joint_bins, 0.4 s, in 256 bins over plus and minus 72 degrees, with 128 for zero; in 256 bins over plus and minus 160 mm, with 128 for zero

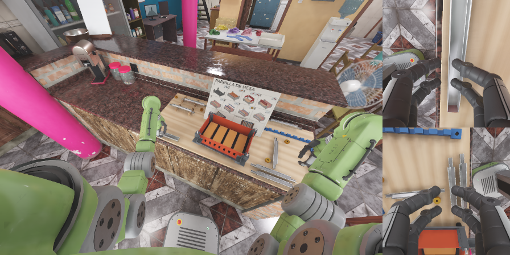R joints 36 -6 92 30 114 156 -83, 440 -460 1113, 0 0 -100, -94 33 0, 16, tips 18 -16 147, 18 16 147, -18 16 147, -18 -16 147. L joints 12 9 52 44 48 -131 -158, 568 299 980, 0 0 -100, 97 -24 0, 15, tips 18 16 146, 18 -16 147, -18 -16 147, -18 16 147. Torso joints 822. Base. Camera 109 12 1663, 62 11 -78, 17 -99 0

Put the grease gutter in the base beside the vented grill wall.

128 128 127 130 129 127 129 32 128 128 128 128 128 128 128 128 128 128 128 128 128 129 124 125 121 138 123 21 128 127 129 128 129 128 128 129 128 128 127 128 131 128 128 128
